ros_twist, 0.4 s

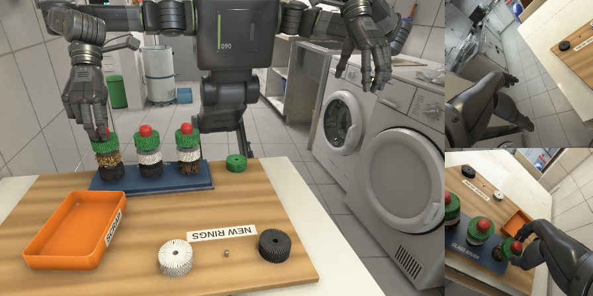R 452 -410 167, -1 0 -100, 100 -2 -1, 38, tips 15 20 124, 24 73 126, 6 73 126, -10 39 65, -22 39 59. L 481 183 259, 0 0 -100, -100 0 0, 96, tips 15 12 123, 21 -106 124, 4 -106 125, -13 -107 122, -28 -104 102. Base. Camera 1025 -252 421, -85 18 -49, 20 98 1

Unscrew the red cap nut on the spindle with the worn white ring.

right_twist: {linear: {x: 0.000, y: 0.001, z: 0.001}, angular: {x: 0.01, y: 0.01, z: -1.90}}
right_gripper: {position: 0.038}
right_thumb: {thumb_x: 0.000, thumb_y: 0.000, thumb_z: 0.000}
right_index: {index_x: 0.000, index_y: 0.000, index_z: 0.000}
right_middle: {middle_x: 0.000, middle_y: 0.000, middle_z: 0.000}
right_ring: {ring_x: 0.000, ring_y: 0.003, ring_z: 0.000}
right_little: {little_x: 0.000, little_y: 0.000, little_z: 0.000}
left_twist: {linear: {x: 0.000, y: 0.001, z: 0.000}, angular: {x: 0.00, y: 0.00, z: 0.00}}
left_gripper: {position: 0.096}
left_thumb: {thumb_x: 0.000, thumb_y: 0.000, thumb_z: 0.000}
left_index: {index_x: 0.000, index_y: 0.000, index_z: 0.000}
left_middle: {middle_x: 0.000, middle_y: 0.000, middle_z: 0.000}
left_ring: {ring_x: 0.000, ring_y: 0.000, ring_z: 0.000}
left_little: {little_x: 0.000, little_y: 0.000, little_z: 0.000}
cmd_vel: {linear: {x: 0.000, y: 0.000}, angular: {z: 0.000}}
